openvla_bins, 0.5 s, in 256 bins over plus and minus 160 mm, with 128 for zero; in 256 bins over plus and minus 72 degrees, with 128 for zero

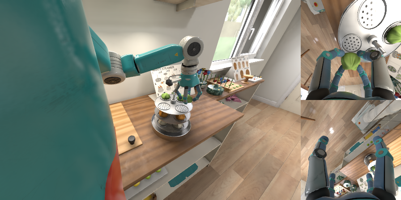R 328 -74 -29, 0 85 53, -50 -46 73, 126, tips 0 -73 123, 72 0 123, 0 72 123, -72 0 123. L 172 -9 467, 16 80 58, -88 -15 45, 44, tips 0 28 123, 29 0 123, 0 -29 123, -29 0 123. Base. Head 60 32. Camera 472, 0 -85 -53

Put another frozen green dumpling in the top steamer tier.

128 128 128 128 128 128 255 128 128 128 128 128 128 128 128 128 128 128 128 113 156 144 128 127 128 58 128 128 128 128 128 128 128 128 128 128 128 128 128 128 128 128 128
